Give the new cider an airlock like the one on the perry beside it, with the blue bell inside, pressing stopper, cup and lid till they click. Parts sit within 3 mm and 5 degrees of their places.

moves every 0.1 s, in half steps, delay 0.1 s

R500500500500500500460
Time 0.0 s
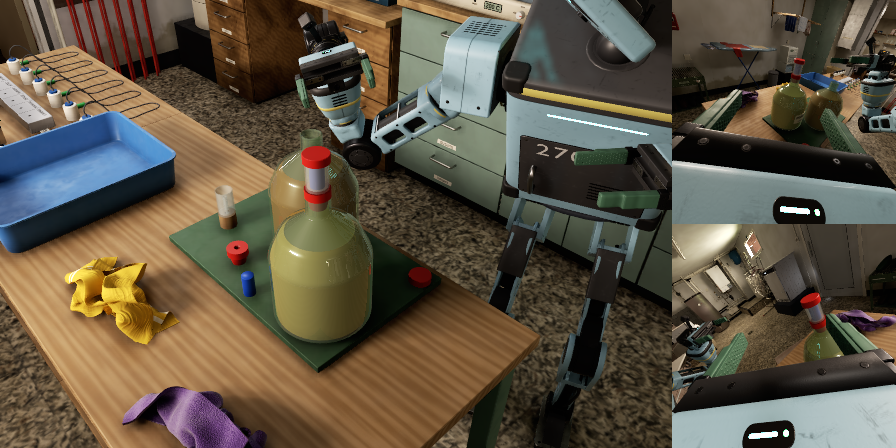C536 R501605495515507401404524487110e514673569 L590611434400506507507506600110e678677426

R502502499505500502500
R505504497516502506500
R508506498527504510500
R511510499532504512500
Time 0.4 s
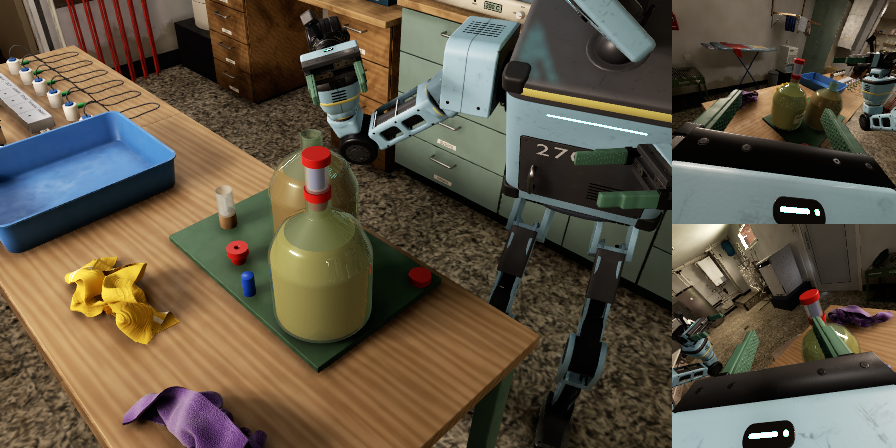C536 R502605495514515402403522490070e513670571 L590611434400506507507506600110e678677426

R511510499535504513500
R510510498535504513500
R511510499533504513500
R511508499533504513500
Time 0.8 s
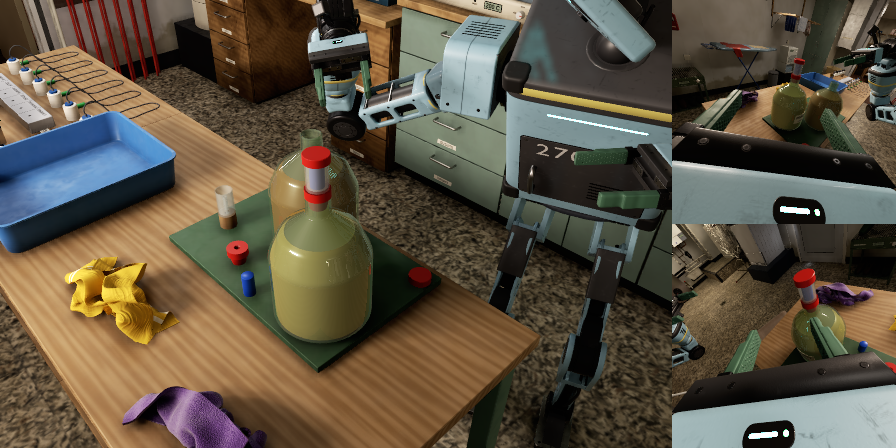C536 R504608494508541409401514498070e506657577 L590611434400506507507506600110e678677426

R509508500535504513500
R509508500535504513500
R510508502531504510500
R507506501526502508500
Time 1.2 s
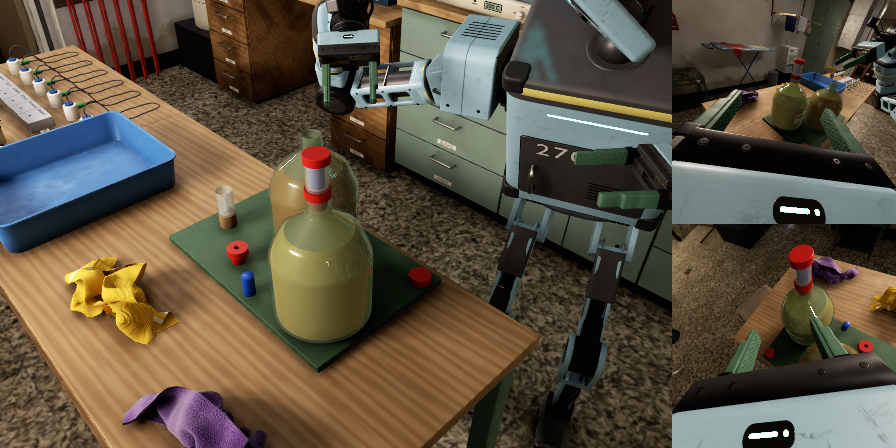C536 R506609494501561421400505503070e500641579 L590611434400506507507506600110e678677426

R504504500516500506500
hold
hold
R501500502500500500500
B500499500
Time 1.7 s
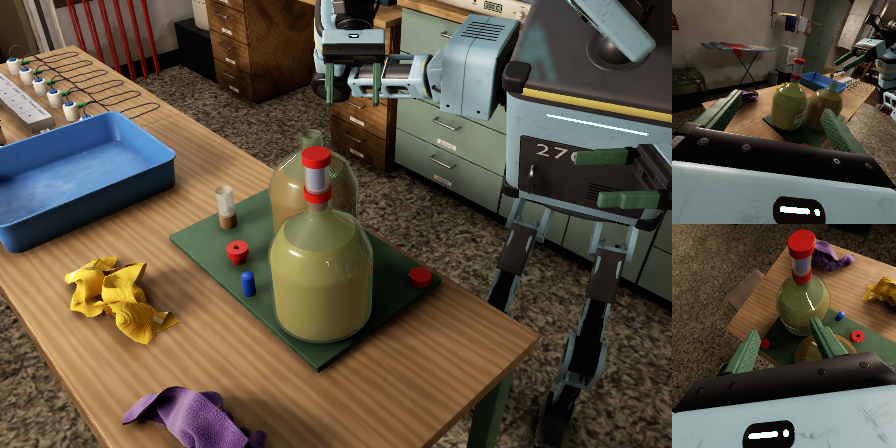C536 R507611494497571429400500504070e498633579 L590611434400506507507506600110e678677426

B499496500
R498500501 B497492500
R496500502 B496488500
B495484500
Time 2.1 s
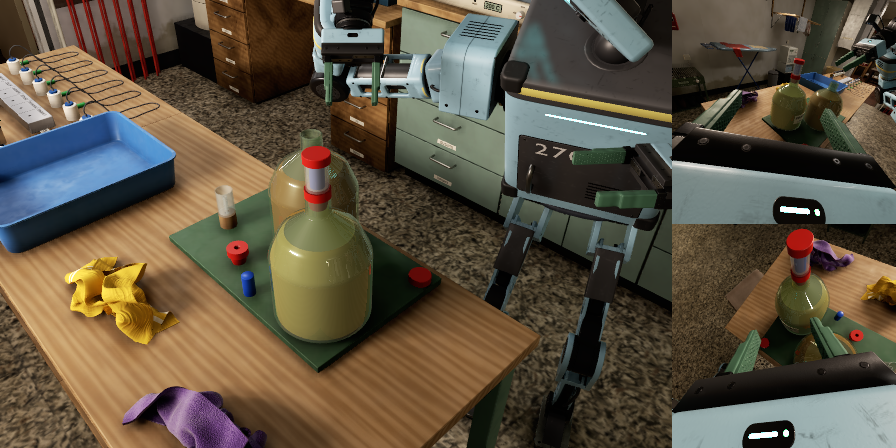C536 R506610495497571429400500504070e496633581 L589611435400506507507506600110e677677427

B493481499
B492478499
B492475499
B491472500
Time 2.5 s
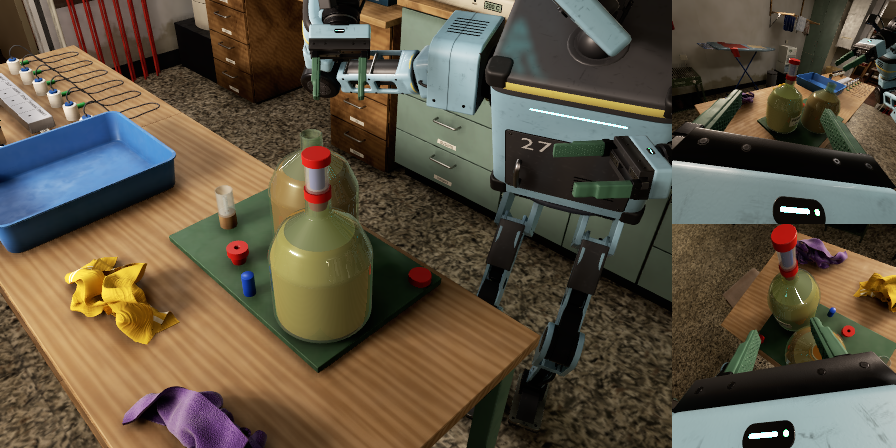C536 R500610502497571429400500504070e490633587 L582611442400506507507506600110e671677433

B490469500
B489467499
B488466499
B488464499
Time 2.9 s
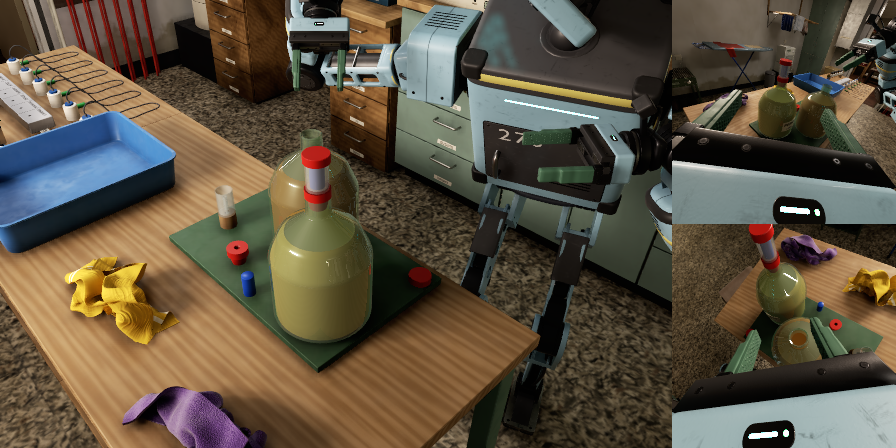C536 R490610513497571429400500504070e481633598 L572611452400506507507506600110e661677443

B488463499
B487463499
B487463499
B488463500
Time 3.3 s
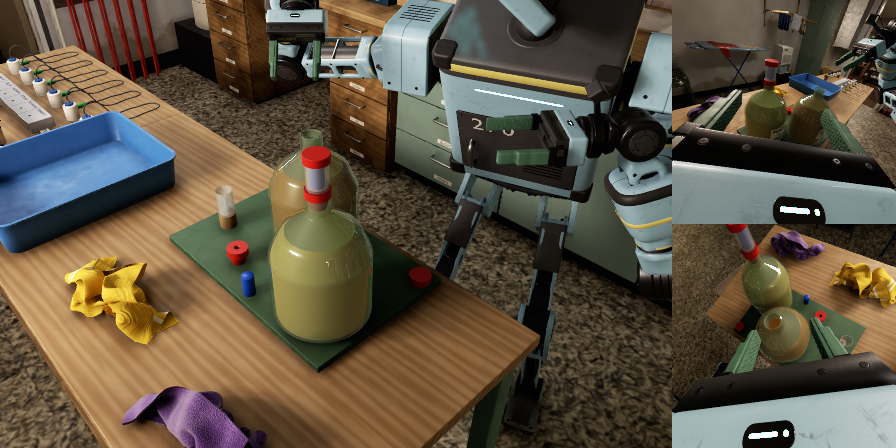C536 R478611526497571429400500505070e469633611 L560611464400506507508506600110e648677456

B488463500
B488464499
B488466499
B489468499
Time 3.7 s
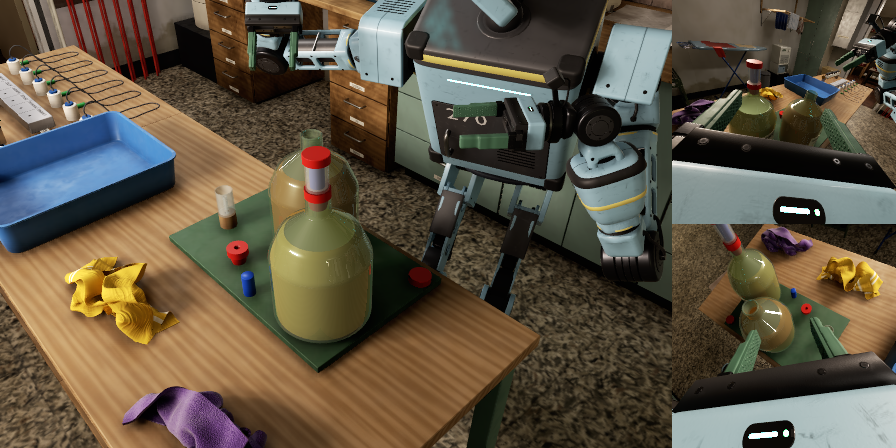C536 R467611537496571429400500505070e457633623 L549611475400506507508506600110e636677468

B490469499
B491472499
B492475500
B493478500
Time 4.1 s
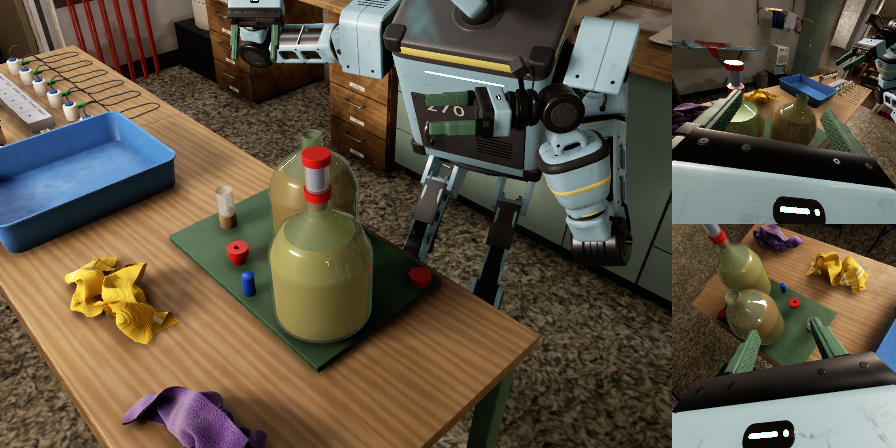C536 R455611549496571429400500505070e447633634 L538611488401506508508506599110e626677479

B493481500
B495485499
B496489500
B497493500
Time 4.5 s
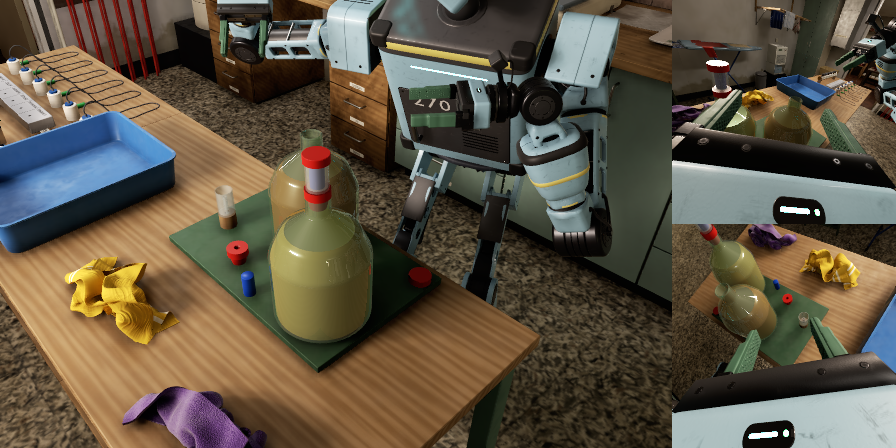C536 R450611555496571429400500505070e441633641 L532611494401506508508506599110e620677485

B499496500
hold
hold
hold
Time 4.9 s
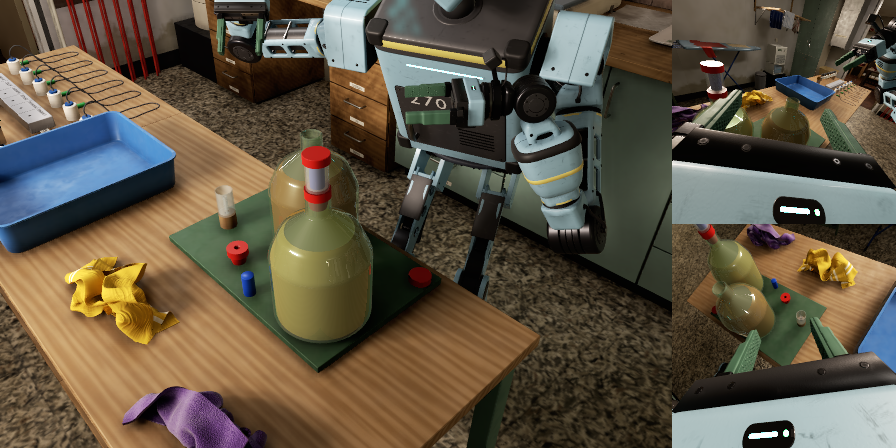C536 R448610558496571429400500505070e440633643 L530611496401506508508506599110e618677487

hold
hold
hold
hold
R501522478502500499496
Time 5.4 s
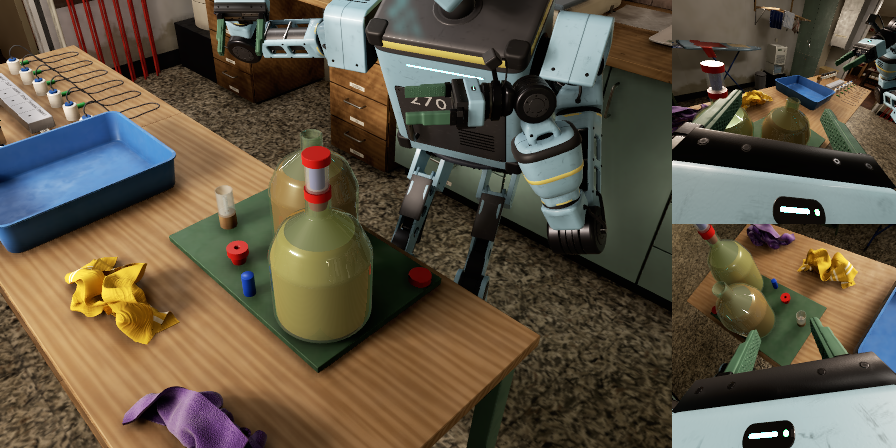C536 R448610558496571429400500505070e440633642 L530611496401506508508506599110e618677487

R499546454503498501500
R496560438504496500500
R493566428504496500500
R489568424504498500500
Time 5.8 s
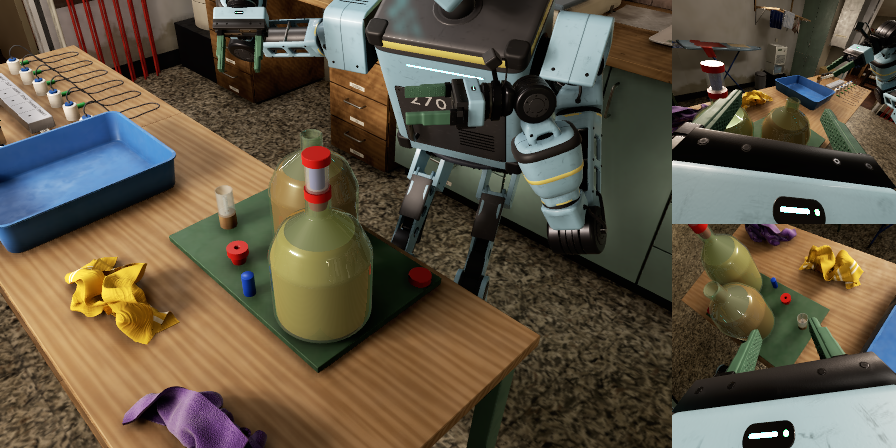C536 R448619549497572431400500504066e439632642 L530611496401506508508506599110e618677487

R484568422504498500500
R481568421504498500500
R482566423503498501500
R485568425503496501500
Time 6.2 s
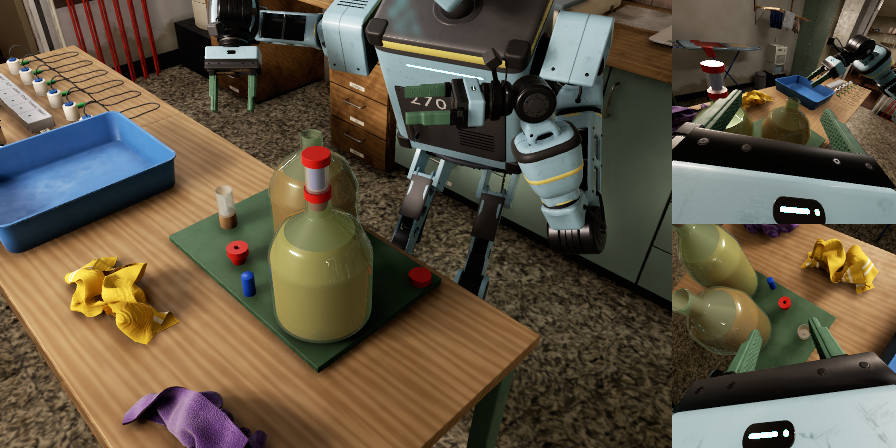C536 R444634532499575434400500502066e437620640 L530611496401506508508506599110e618677487

R490572425504496500500
R494574426504498500500e487416420
R497576427503498501500
R502578428503498501500
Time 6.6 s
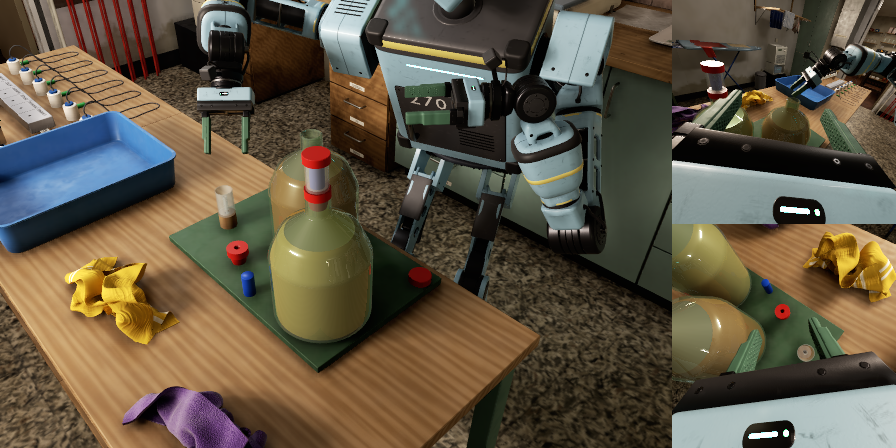C536 R442650515500578437400500499066e434600626 L530611496401506508508506599110e618677487

R506578431504496500500
R512580435504496500500
R513580439504498500500
R512570450502498499500
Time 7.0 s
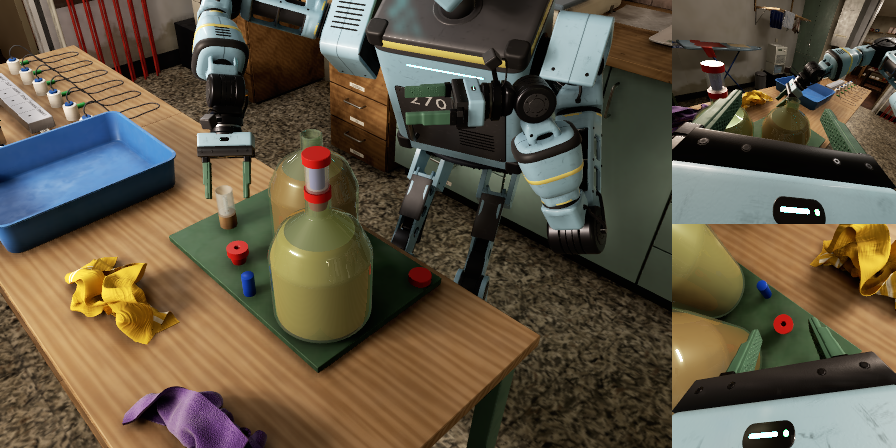C536 R443668500502580440400500497066e433592603 L530611496401506508508506599110e618677487

R509554463502498499500
R504530480
hold
hold
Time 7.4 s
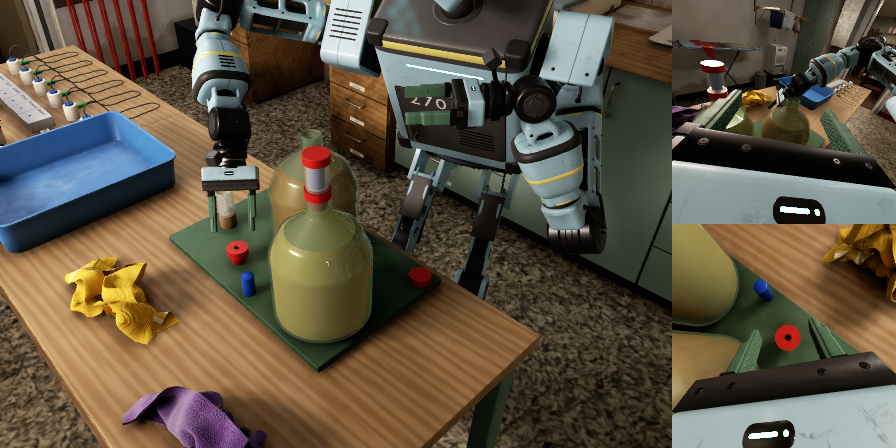C536 R445679492503581442400500495066e434594589 L530611496401506508508506599110e618677487

hold
hold
hold
hold
R503532501
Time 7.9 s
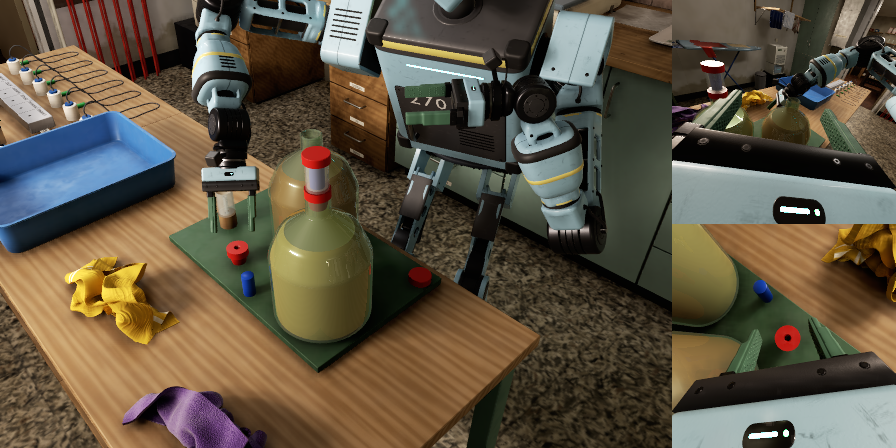C536 R445680492503581441400500496066e434594589 L530611496401506508508506599110e618677487

R503562503
R503562501
R500544500
R499526503
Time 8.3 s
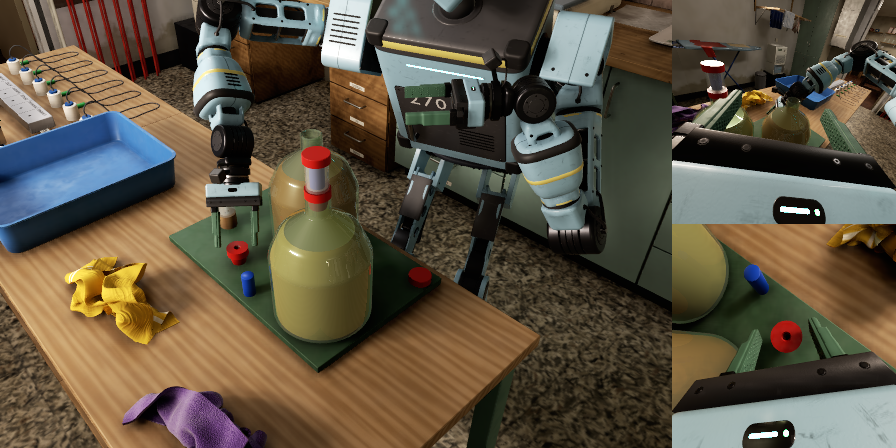C536 R446691492503581441400500495066e433599586 L530611496401506508508506599110e618677487

R500514500
R500506500
R500502500
hold
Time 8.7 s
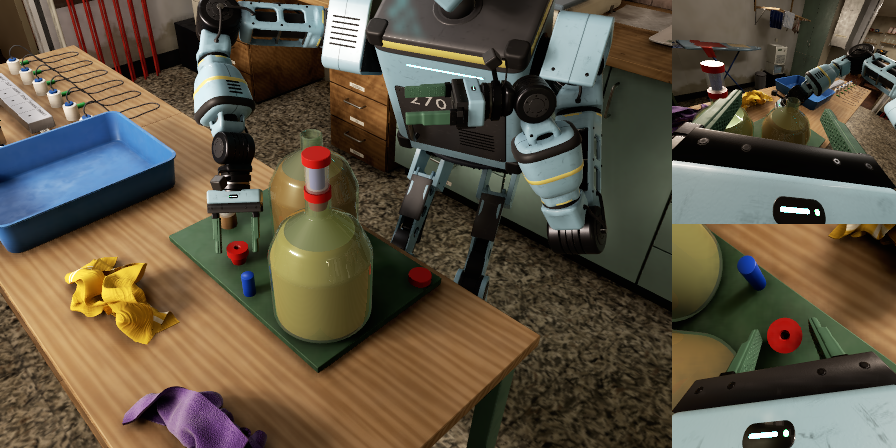C536 R446693492503581441400500496066e433602585 L530611496401506508508506599110e618677487

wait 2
R500500500500500500460
R500498500500500500460
R500484500500500500460
R499464503500500500460
R500438513500498500490
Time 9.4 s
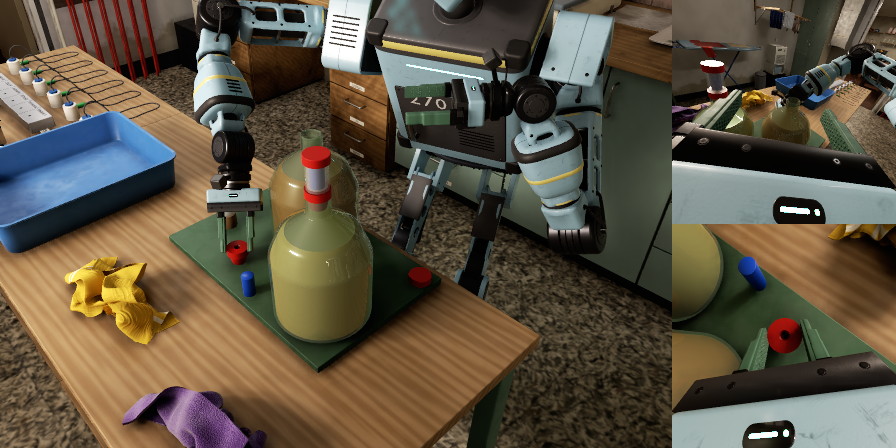C536 R446693492503581441400500496044e433601585 L530611496401506508508506599110e618677487

R499416527500496500490
R508406540500494500490
R515408551500494500500
R523412553500496500500e501488588
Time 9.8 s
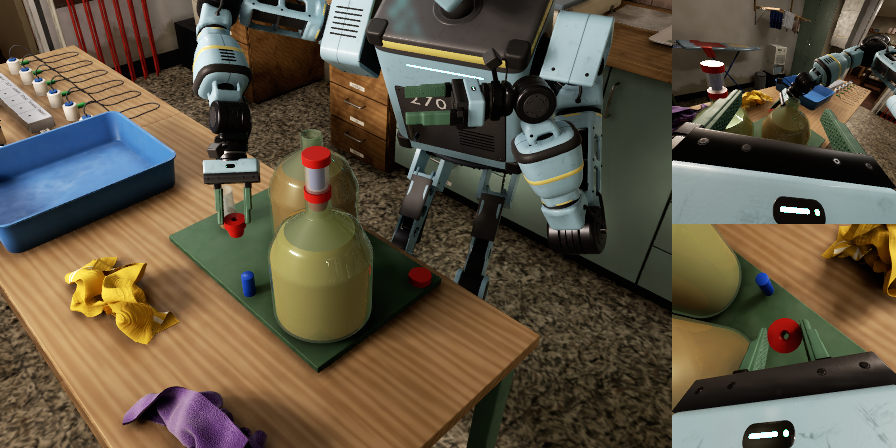C536 R446678497504581441400500494044e433592596 L530611496401506508508506599110e618677487

R532414554500496500500e504496584
R540414552502494499500e506502574
R545414550502494499500e507504567
R549416548500496500500
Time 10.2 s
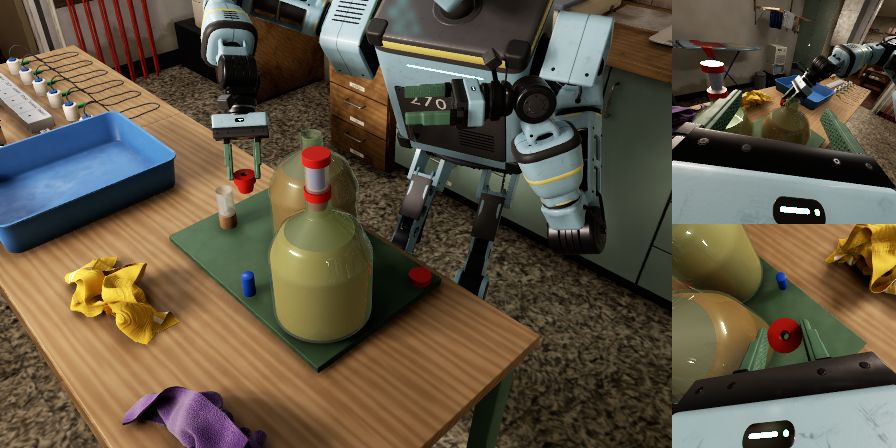C536 R453656510506581441401500489044e434590615 L530611496401506508508506599110e618677487

R554420545500496500500
R563422541500496500500
R569424534500496500500
R575430525502494499500
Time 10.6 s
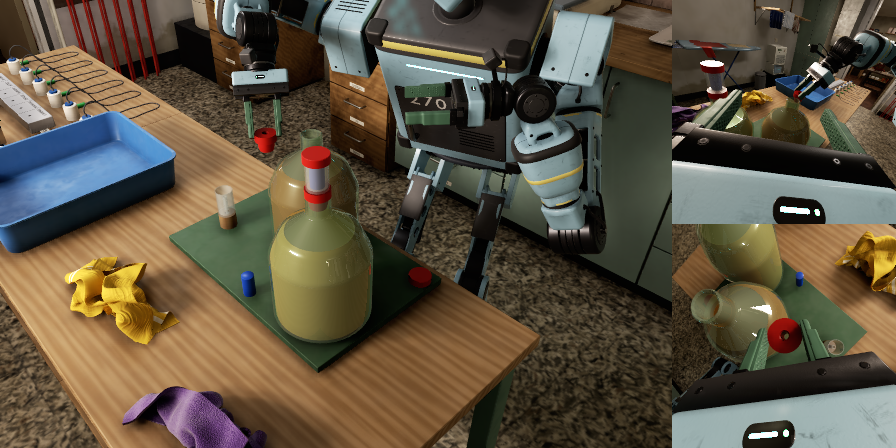C536 R463640519508581441401500486044e436590626 L530611496401506508508506599110e618677487

R582436515502494499500
R576452502
R564468495500498500500
R537484494
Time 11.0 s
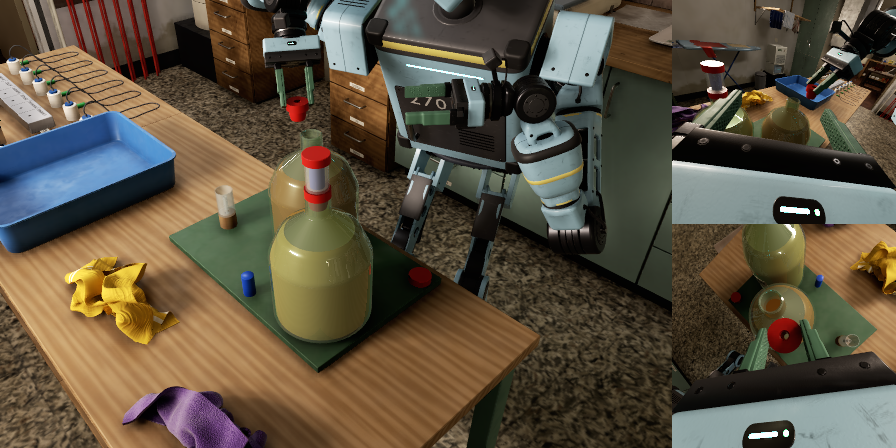C536 R482624524510581442401500483044e441578624 L530611496401506508508506599110e618677487

hold
hold
hold
hold
